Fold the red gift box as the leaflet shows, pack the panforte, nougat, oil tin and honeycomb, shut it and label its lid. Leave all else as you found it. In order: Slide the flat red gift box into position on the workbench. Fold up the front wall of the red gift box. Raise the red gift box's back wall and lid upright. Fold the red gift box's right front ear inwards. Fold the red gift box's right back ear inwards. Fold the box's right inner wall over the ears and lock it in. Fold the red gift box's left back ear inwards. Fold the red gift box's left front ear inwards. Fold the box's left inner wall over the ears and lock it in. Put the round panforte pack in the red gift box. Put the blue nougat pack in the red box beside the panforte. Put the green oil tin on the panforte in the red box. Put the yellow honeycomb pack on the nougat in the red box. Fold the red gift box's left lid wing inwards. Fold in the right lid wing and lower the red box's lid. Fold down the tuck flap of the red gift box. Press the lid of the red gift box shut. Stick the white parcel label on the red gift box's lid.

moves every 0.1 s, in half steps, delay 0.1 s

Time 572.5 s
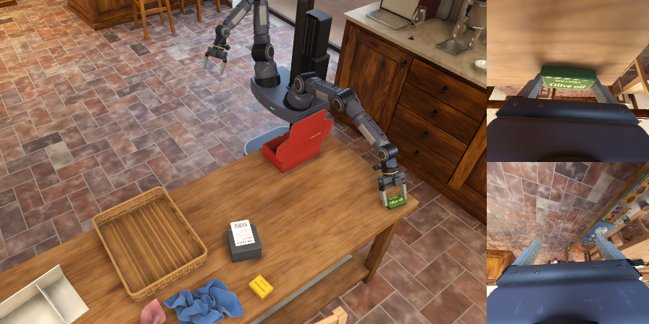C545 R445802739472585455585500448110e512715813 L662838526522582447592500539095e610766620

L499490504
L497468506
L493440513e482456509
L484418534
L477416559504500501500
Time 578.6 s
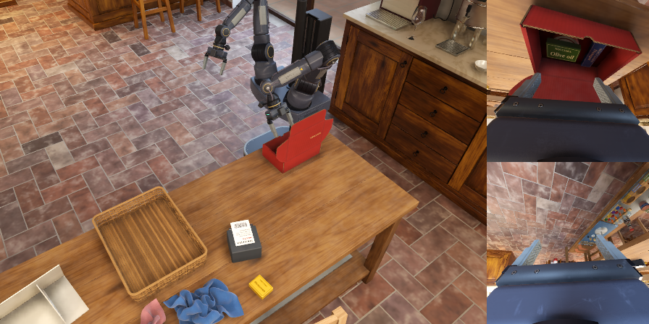C545 R445802739472585455585500448110e512714812 L541802610539584462570500572104e587721648

L501482516502490500496
L502500502502498500496
L502500498500500500496
L502500500498500500496
L502500500500500500496
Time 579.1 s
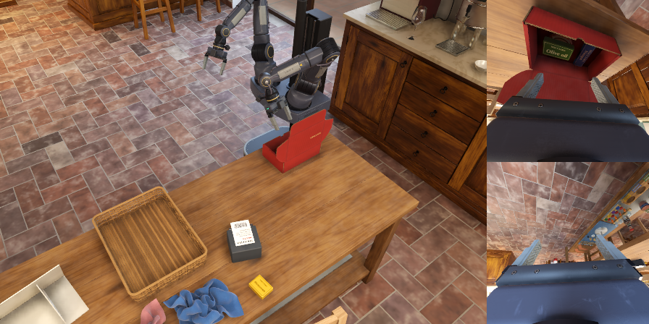C545 R445802739472585455585500448110e512714812 L541798614541585466564500577094e587719651

L502500500500500500496
L502498500500500500496
L502498502500500500495
hold
B503500500
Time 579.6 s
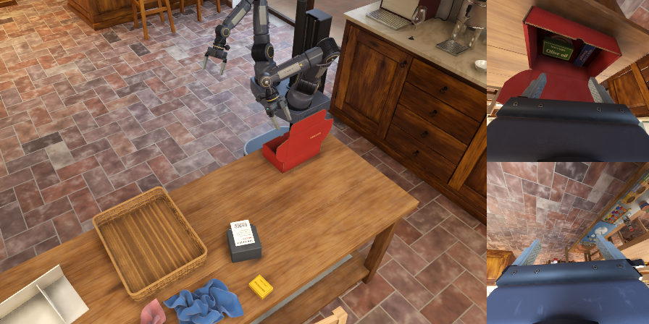C545 R445802739472585455585500448110e512714812 L541798614541585466564500577085e587719651

B508500500
B513500500
B519500500
B524500500
B529500500
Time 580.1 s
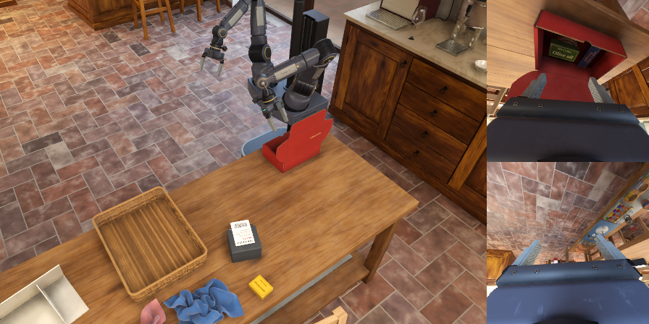C545 R441802736472585455585500448110e507714809 L537798611541585466564500577085e583719648

B534500500
B539500500
B543500500
B548500499
B552500499
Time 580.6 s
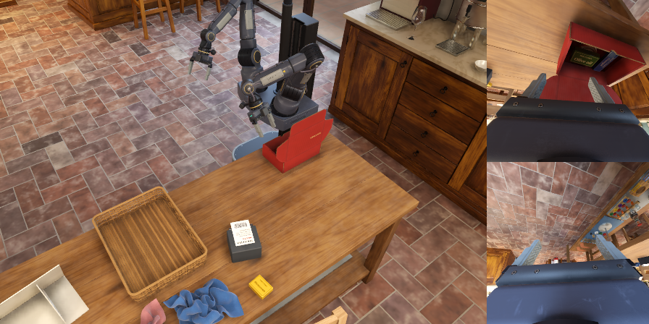C545 R422802724472585455585500448110e491714798 L518798599541585466564500577085e567719637

B556500500
B560500500
B562500500
B565501500
B569501500
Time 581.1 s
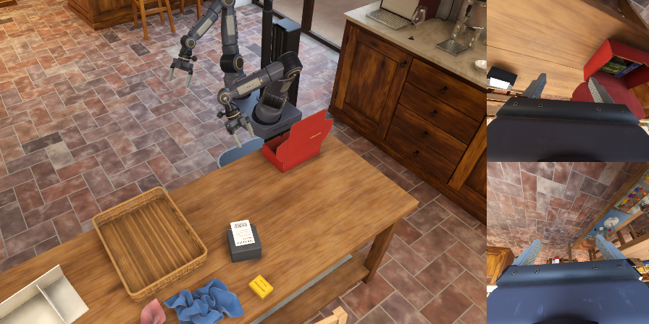C545 R396802706472585455585500448110e466714781 L492798581541585466564500576085e541719620

B571500499
B571500500
B572500500
B573500500
B575500499
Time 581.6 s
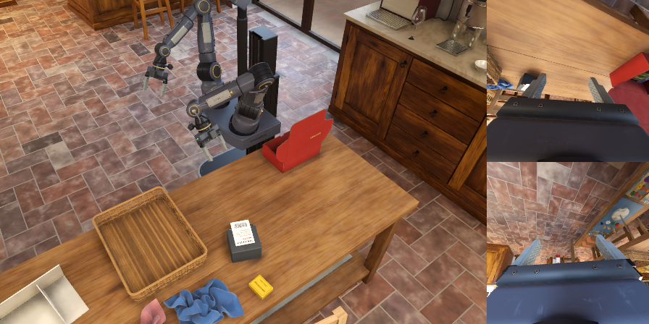C545 R364802684472585455585500447110e435714759 L460798558541585466565500576085e510719597

B574500499
B575500500
B574500500
B573500500
B571500500
